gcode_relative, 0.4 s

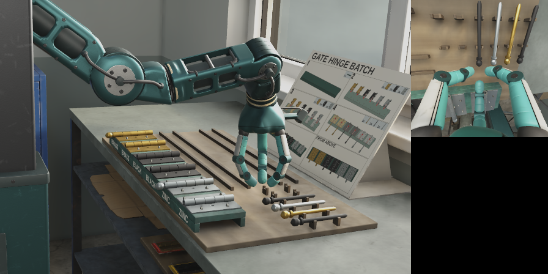R 42 -561 74, -16 0 -99, -87 48 14, 25, tips 0 -21 153, 18 10 152, -18 10 152. Base. Camera -1002 5 476, 89 -37 -26, -38 -93 5

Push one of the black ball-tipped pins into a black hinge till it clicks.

G91 G1 X-3.0 Y-7.0 Z0.2 A0.3 B0.6 C-0.1 S24.8
